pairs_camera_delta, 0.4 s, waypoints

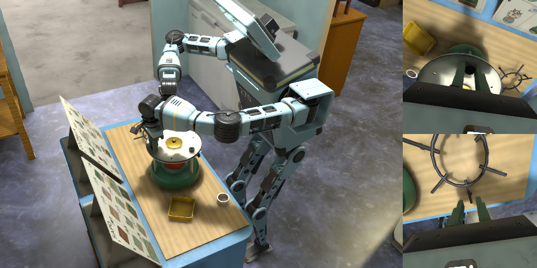R -156 -60 1874, -3 77 64, -45 -58 68, 28. L -198 52 1557, -2 76 65, -51 -56 65, 22. Base. Camera 1247, 2 -77 -64

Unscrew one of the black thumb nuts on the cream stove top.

R: position x=+0 y=-12 z=-10 rotation rx=+0.1 ry=+0.1 rz=-0.1 | L: position x=+0 y=+0 z=+0 rotation rx=+0.6 ry=-36.5 rz=-31.0 grip=-22
